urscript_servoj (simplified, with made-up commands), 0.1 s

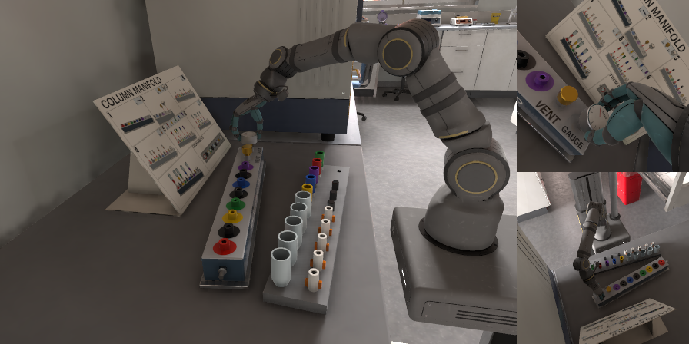R joints 15 28 -19 79 42 52 -62, 560 -186 102, -1 0 -100, 98 20 -1, 37, tips 11 9 104, 20 60 105, 5 59 105. Torso joints 458. Base. Camera 333 674 431, 20 -87 -44, -98 -21 -4
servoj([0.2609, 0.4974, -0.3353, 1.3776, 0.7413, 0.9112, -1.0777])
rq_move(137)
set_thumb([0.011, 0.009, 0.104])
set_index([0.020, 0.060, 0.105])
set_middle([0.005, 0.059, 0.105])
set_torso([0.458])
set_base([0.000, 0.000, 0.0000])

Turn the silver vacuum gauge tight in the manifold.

servoj([-0.0897, 0.4279, -0.6125, 1.5392, 0.4457, 0.6330, -0.3162])
rq_move(184)
set_thumb([0.015, 0.027, 0.102])
set_index([0.019, 0.052, 0.104])
set_middle([0.005, 0.051, 0.103])
